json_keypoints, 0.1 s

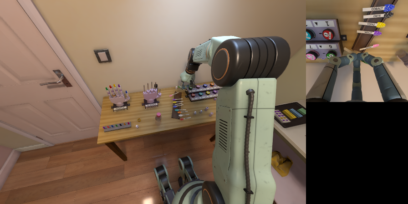R 556 -190 782, 14 0 -99, 59 81 8, 0, tips 0 -8 146, 7 3 147, -7 3 147. Base. Camera 83 187 1301, 61 -19 -77, -30 -95 0
{"arm": {"points": [539.8, -189.3, 900.9, 550.5, -197.8, 781.3, 562.2, -181.6, 782.9], "thumb": [0.0, -8.1, 146.4], "index": [6.6, 3.2, 147.3], "middle": [-7.0, 3.5, 147.2]}, "base": [0.0, 0.0, 0.000]}

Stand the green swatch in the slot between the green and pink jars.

{"arm": {"points": [521.6, -231.5, 913.4, 548.8, -223.8, 796.3, 563.7, -211.9, 802.3], "thumb": [0.0, -5.3, 145.1], "index": [1.4, 1.2, 144.4], "middle": [-1.6, 0.8, 144.5]}, "base": [0.0, -0.1, 0.000]}
